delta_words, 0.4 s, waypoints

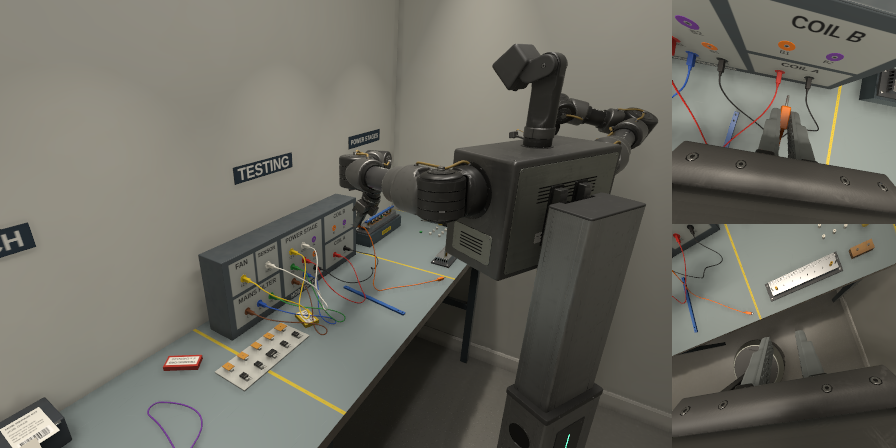R 647 396 1430, -34 91 25, 69 6 72, 30. L 73 573 1430, -35 89 28, 61 -1 80, 11. Base. Camera 807, -1 37 93, 100 2 0

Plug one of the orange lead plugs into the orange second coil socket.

R right 0 L left 29 down 30 away 20 ccw 2 tipleft 1 close 11 B500500500
